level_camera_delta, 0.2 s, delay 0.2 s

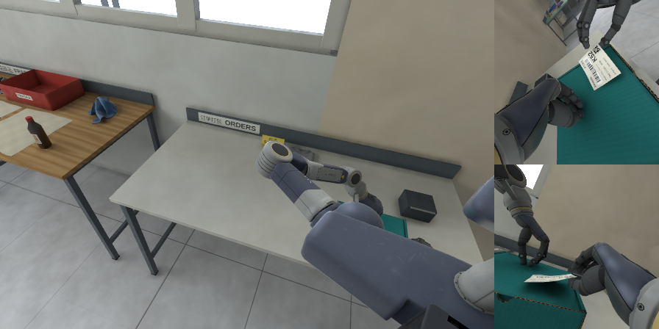R 578 769 465, 8 57 82, 35 -79 51, 16, tips 15 31 124, 21 62 125, 4 62 125, -13 62 122, -27 65 110. L 495 803 597, 5 100 0, -98 5 20, 3, tips 15 -38 124, 21 -56 126, 4 -56 125, -13 -56 122, -27 -59 109. Base. Camera 923, 2 66 75, 100 -4 0

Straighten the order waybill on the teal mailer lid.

R518485485494492492500t500500500i500500500m500500500r500500500l500500500 L500500500500500500501t499501500i500500500m500500499r500500500l500500500 B500500500
